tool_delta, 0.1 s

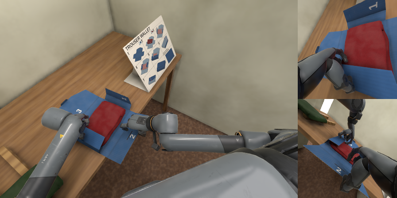R -74 637 274, -22 97 9, -91 -24 35, 29, tips 17 15 108, 27 77 109, 6 44 75, -13 40 66. L -317 659 286, 6 96 -27, 22 -28 -94, 29, tips 18 -15 108, 27 -78 109, 6 -43 75, -13 -41 67. Base. Camera 689, 0 81 59, 100 0 0

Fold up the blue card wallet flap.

R451484518499495517499t500500500i500500500m500500500r500500499 L500501509497500500502t500500500i500497503m500500500r500500500 B500500500
